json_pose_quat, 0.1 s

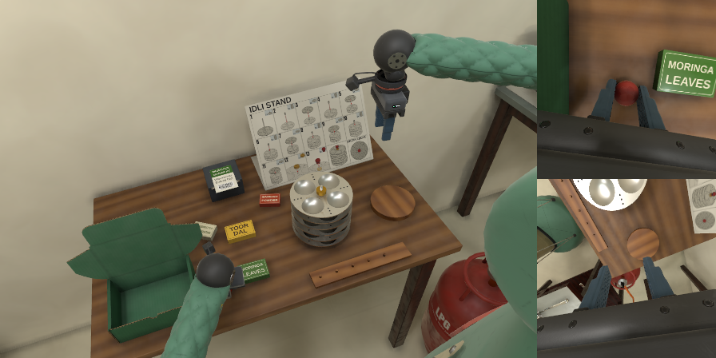R 622 -373 370, 0 0 -100, 89 -46 0, 46. L 672 116 26, 33 -14 -93, -40 -92 0, 30. Base. Camera 100 246 991, 63 -33 -71, -54 -83 -9
{"right": {"position": [0.622, -0.373, 0.370], "rotation": [0.001, 0.854, 0.521, -0.001], "gripper": 0.046}, "left": {"position": [0.672, 0.116, 0.026], "rotation": [0.036, 0.963, -0.199, 0.177], "gripper": 0.030}, "base": [0.000, 0.000, 0.000]}

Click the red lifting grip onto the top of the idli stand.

{"right": {"position": [0.621, -0.373, 0.370], "rotation": [0.002, 0.854, 0.521, 0.000]}, "left": {"position": [0.673, 0.105, 0.051], "rotation": [0.043, 0.959, -0.215, 0.178], "gripper": 0.000}}
